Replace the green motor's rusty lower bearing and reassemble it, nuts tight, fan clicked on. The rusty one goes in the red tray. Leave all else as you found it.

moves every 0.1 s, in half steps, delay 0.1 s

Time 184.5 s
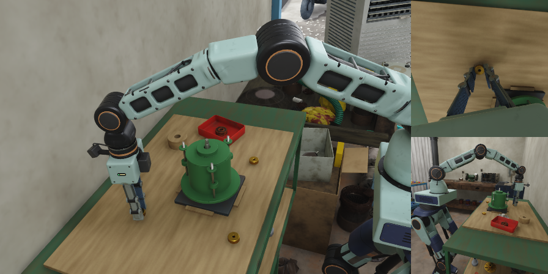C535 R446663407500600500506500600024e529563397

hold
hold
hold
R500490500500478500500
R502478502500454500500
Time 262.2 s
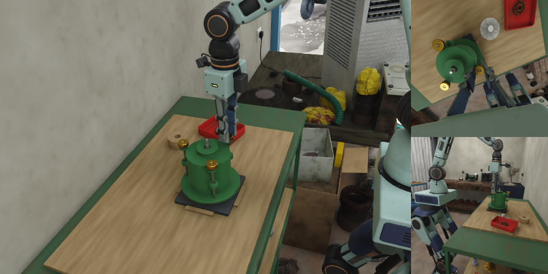C535 R505628436500600501573500568024e578519403

R502502500500620500500
R502502500500618500500
R502502500500620500500
R502502500500618502500
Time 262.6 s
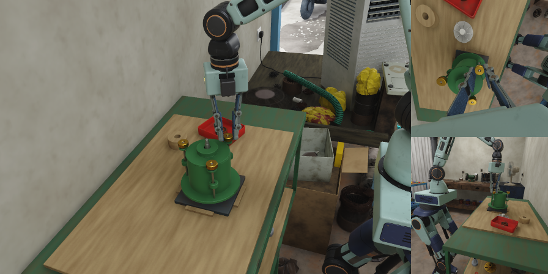C535 R505628436500600501597500475024e576520399

R502502500500620502500
R500502500500622500500e490504479
R500502500500620500500
R500502500500620500500
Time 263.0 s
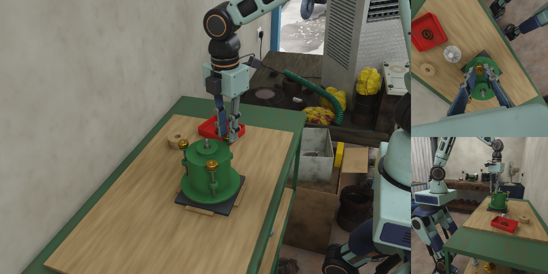C535 R505628436500600501550501413024e575521396

R500502500500612500500
R500502500500570500500
R500502500500526500500
hold
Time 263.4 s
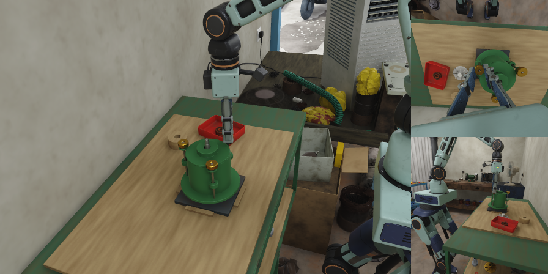C535 R505628436500600501487501401024e574521393

hold
R500502500500450500511
R500502500500400500500
R500502500500380500500
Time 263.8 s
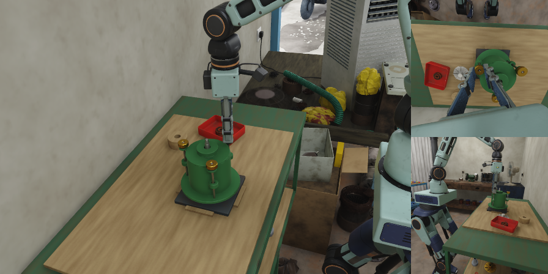C535 R505629436500600501523501403031e575521395

R500500500500380500500
R500498500500380500500
R500498500500380500500
R500500500500382500500
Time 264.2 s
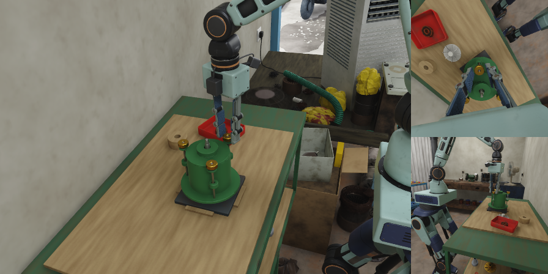C535 R505629436500600501586501449035e576520399

R500500500500382500500
R500500500500382500500
R500500500500380500500
R500500500500380500500
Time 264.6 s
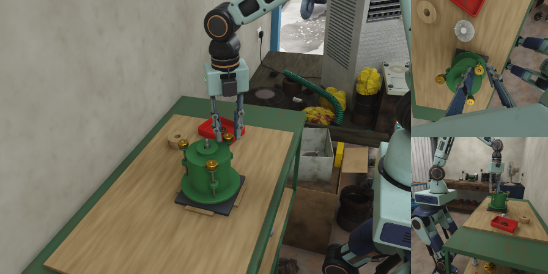C535 R505629436499600501590500544035e578519402

R500500500500380500500
R500500500500382500500
R500500500500380498500
R500500500500380498500
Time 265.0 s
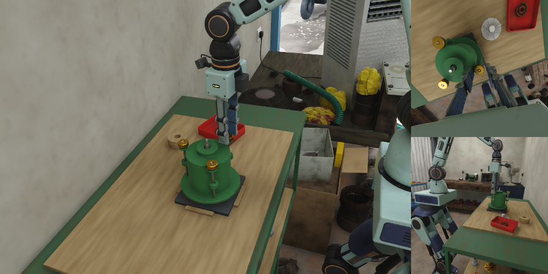C535 R505629436499600501532500595035e579519405

R500500500500380500500
R500498500500380500500
R500498500500380500500
R500500500500382500500e502500502
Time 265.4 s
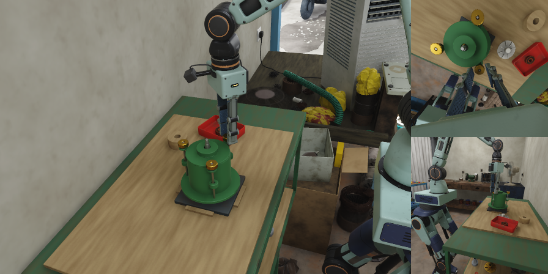C535 R505629436500600501437499577035e579519407

R500500500500380500500
R500500498500382500500
R500500500500380500500
R500500500500382500500
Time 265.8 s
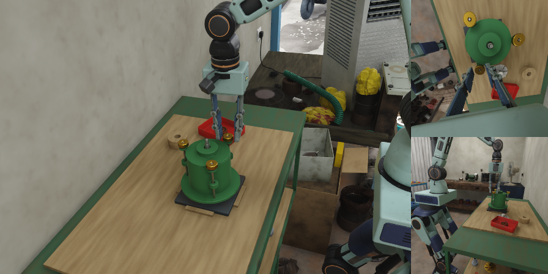C535 R505629435499600500400499509035e580519408

R500500500502382500500
R500500500502382500500
R500500500500396498478
R500502500500478500500
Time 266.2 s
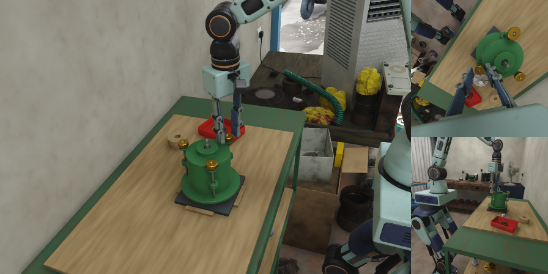C535 R505628436500600501436501423035e581519410

R500502500500568500500
R500500500500608500500
R502498500500618500500
R502498500500618502500
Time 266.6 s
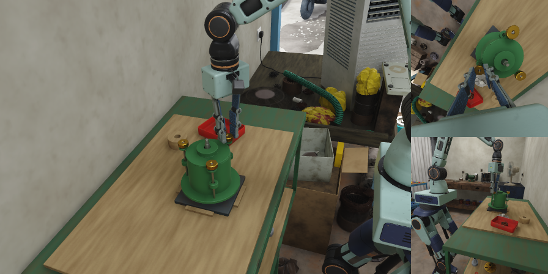C535 R505629435500600501402500480024e580519409

R502498500500616502500
R502498500500616500500
R502498500500616500500
R502498500500614502500
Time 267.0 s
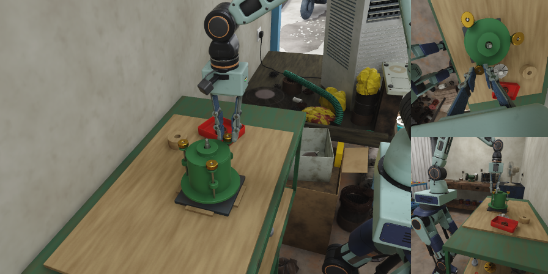C535 R505629436500600501421499562024e579519407

R502498500500616502500e497500484
R502498500500618500500
R502498500500616500500
R502498500500616500500
